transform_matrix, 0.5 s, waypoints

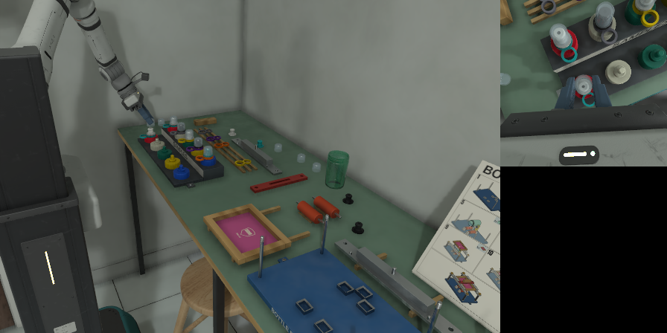R 432 -425 100, -18 -49 -85, -94 34 0, 26. Base. Camera -986 -26 631, 76 -46 -45, -50 -86 3
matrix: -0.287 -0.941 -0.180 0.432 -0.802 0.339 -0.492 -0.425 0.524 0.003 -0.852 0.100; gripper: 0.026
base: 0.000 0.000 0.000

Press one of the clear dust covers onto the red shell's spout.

matrix: -0.287 -0.941 -0.180 0.435 -0.802 0.338 -0.492 -0.424 0.524 0.003 -0.852 0.077; gripper: 0.020
